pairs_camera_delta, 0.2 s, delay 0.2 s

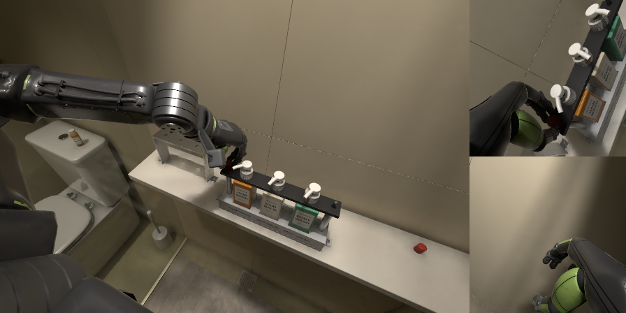R 324 -266 55, 7 52 85, 25 -83 49, 52, tips 15 13 124, 24 81 126, 6 80 125, -10 40 66, -21 39 59. L -18 14 519, -10 61 79, -84 38 -40, 14, tips 15 -32 124, 23 -62 125, 6 -58 125, -10 -43 56, -22 -42 51. Base. Head 25 44. Camera 536, 0 -72 -69

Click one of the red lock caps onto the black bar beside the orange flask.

R: position x=+0 y=+0 z=+0 grip=+1 thumb thumb_x=+0 thumb_y=+0 thumb_z=+0 middle middle_x=+0 middle_y=+0 middle_z=+0 little little_x=-1 little_y=+0 little_z=+0 | L: position x=+0 y=+0 z=-1 rotation rx=+0.0 ry=+0.0 rz=+0.0 grip=+17 thumb thumb_x=+0 thumb_y=+8 thumb_z=+0 index index_x=+1 index_y=-7 index_z=+0 middle middle_x=+0 middle_y=-11 middle_z=+0 ring ring_x=+0 ring_y=+3 ring_z=+5 little little_x=+0 little_y=+2 little_z=+5 | base forward=+0 left=+0 turn_left=+0.0 | head pan=-0.1 tilt=+0.0
